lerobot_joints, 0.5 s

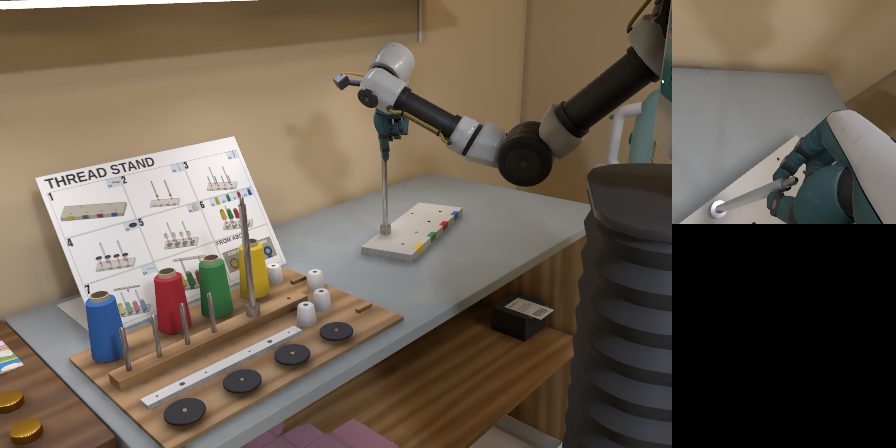R joints 39 12 79 -25 -103 60, 540 -418 213, 1 0 -100, 25 -97 0, 1, tips 13 35 124, 16 57 125, 7 44 63, -10 41 57, -22 41 52. Torso joints 452. Base. Camera 232 861 523, 30 -89 -34, -95 -30 -5
{"j1.pos": 38.6, "j2.pos": 12.2, "j3.pos": 79.5, "j4.pos": -25.3, "j5.pos": -102.6, "j6.pos": 60.1, "grip.pos": 1, "thumb_x.pos": 13.2, "thumb_y.pos": 35.2, "thumb_z.pos": 124.0, "index_x.pos": 16.0, "index_y.pos": 57.1, "index_z.pos": 125.3, "middle_x.pos": 6.7, "middle_y.pos": 44.5, "middle_z.pos": 63.5, "ring_x.pos": -9.6, "ring_y.pos": 41.3, "ring_z.pos": 57.1, "little_x.pos": -21.7, "little_y.pos": 41.2, "little_z.pos": 51.6, "t1.pos": 451.6, "forward.pos": 0.0, "left.pos": 0.0, "turn_left.pos": 0.0}

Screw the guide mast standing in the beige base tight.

{"j1.pos": 34.0, "j2.pos": 16.2, "j3.pos": 88.1, "j4.pos": -14.1, "j5.pos": -97.9, "j6.pos": 44.9, "grip.pos": 9, "thumb_x.pos": 13.7, "thumb_y.pos": 29.5, "thumb_z.pos": 124.2, "index_x.pos": 16.2, "index_y.pos": 63.2, "index_z.pos": 125.3, "middle_x.pos": 6.7, "middle_y.pos": 43.2, "middle_z.pos": 66.0, "ring_x.pos": -9.6, "ring_y.pos": 40.9, "ring_z.pos": 58.5, "little_x.pos": -21.5, "little_y.pos": 40.7, "little_z.pos": 53.0, "t1.pos": 451.6, "forward.pos": 0.0, "left.pos": 0.0, "turn_left.pos": 0.0}
